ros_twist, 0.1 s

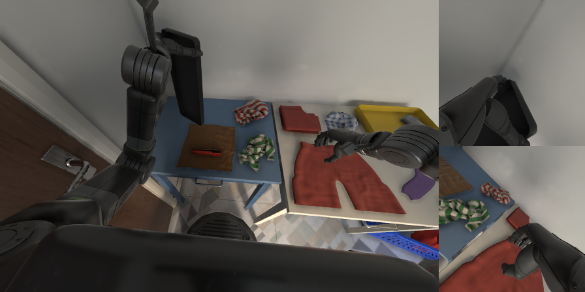R 384 -341 923, 0 0 -100, 99 17 0, 50, tips 15 14 124, 21 79 125, 4 79 125, -13 79 122, -27 82 110. L 557 160 1176, 82 -47 -32, -50 -86 -4, 96, tips 16 24 117, 22 -117 116, 5 -117 120, -12 -116 116, -29 -110 98. Base. Head 5 55. Camera 84 5 1377, 54 5 -84, 9 -100 0

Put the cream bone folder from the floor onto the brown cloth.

right_twist: {linear: {x: 0.007, y: 0.000, z: -0.003}, angular: {x: 0.00, y: 0.00, z: 0.00}}
right_gripper: {position: 0.050}
right_thumb: {thumb_x: 0.000, thumb_y: 0.000, thumb_z: 0.000}
right_index: {index_x: 0.000, index_y: 0.000, index_z: 0.000}
right_middle: {middle_x: 0.000, middle_y: 0.000, middle_z: 0.000}
right_ring: {ring_x: 0.000, ring_y: 0.000, ring_z: 0.000}
right_little: {little_x: 0.000, little_y: 0.000, little_z: 0.000}
left_twist: {linear: {x: 0.009, y: 0.000, z: -0.004}, angular: {x: 0.00, y: 0.00, z: 0.00}}
left_gripper: {position: 0.096}
left_thumb: {thumb_x: 0.000, thumb_y: 0.000, thumb_z: 0.000}
left_index: {index_x: 0.000, index_y: 0.000, index_z: 0.000}
left_middle: {middle_x: 0.000, middle_y: 0.000, middle_z: 0.000}
left_ring: {ring_x: 0.000, ring_y: 0.000, ring_z: 0.000}
left_little: {little_x: 0.000, little_y: 0.000, little_z: 0.000}
cmd_vel: {linear: {x: -0.242, y: 0.000}, angular: {z: 0.01}}
head: {pan: 0.00, tilt: 0.00}
